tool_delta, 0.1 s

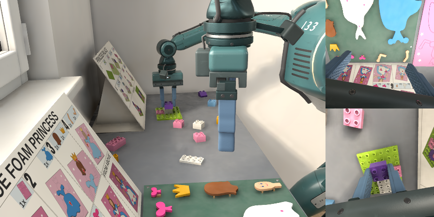R 4 405 1243, 0 100 0, -100 0 -8, 31. L 88 192 474, 0 100 0, -20 0 -98, 110. Base. Camera 461, -1 32 95, 100 4 0

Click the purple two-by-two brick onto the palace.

R502499508500500500471 B500500500
